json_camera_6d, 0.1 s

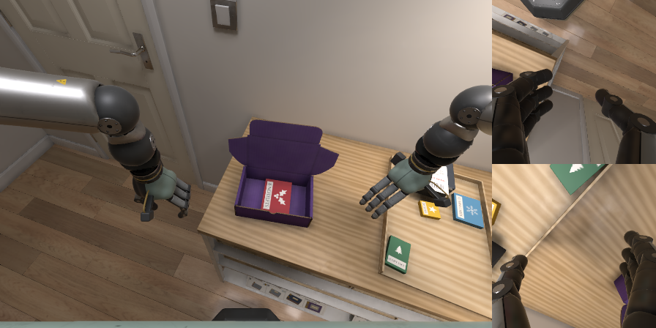R 397 93 662, -2 62 79, -90 33 -28, 125, tips 0 -72 145, 23 70 147, 0 70 147, -23 71 147. L -201 107 615, 1 61 80, -100 1 0, 56, tips 0 38 145, 23 -36 147, 0 -36 147, -23 -36 147. Base. Head 0 53. Camera 1510, 0 -60 -80
{"right": {"position": [0.397, 0.093, 0.662], "rotation": [0.435, 0.716, -0.546, -0.900, 0.331, -0.284], "gripper": 0.125, "thumb": [0.000, -0.072, 0.145], "index": [0.023, 0.070, 0.147], "middle": [0.000, 0.070, 0.147], "ring": [-0.023, 0.071, 0.147]}, "left": {"position": [-0.201, 0.107, 0.615], "rotation": [0.004, 0.795, -0.606, -1.000, 0.008, 0.004], "gripper": 0.056, "thumb": [0.000, 0.038, 0.145], "index": [0.023, -0.036, 0.147], "middle": [0.000, -0.036, 0.147], "ring": [-0.023, -0.036, 0.147]}, "base": [0.000, 0.000, 0.000], "head": [0.000, 0.920]}

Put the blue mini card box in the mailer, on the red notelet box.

{"right": {"position": [0.451, 0.099, 0.657], "rotation": [0.541, 0.669, -0.510, -0.840, 0.414, -0.350], "gripper": 0.124, "thumb": [0.000, -0.072, 0.145], "index": [0.023, 0.070, 0.147], "middle": [0.000, 0.070, 0.147], "ring": [-0.023, 0.070, 0.147]}, "left": {"position": [-0.201, 0.107, 0.615], "rotation": [0.004, 0.795, -0.606, -1.000, 0.008, 0.004], "gripper": 0.056, "thumb": [0.000, 0.037, 0.145], "index": [0.023, -0.036, 0.147], "middle": [0.000, -0.035, 0.147], "ring": [-0.023, -0.035, 0.147]}, "base": [0.000, 0.000, 0.000], "head": [0.003, 0.920]}
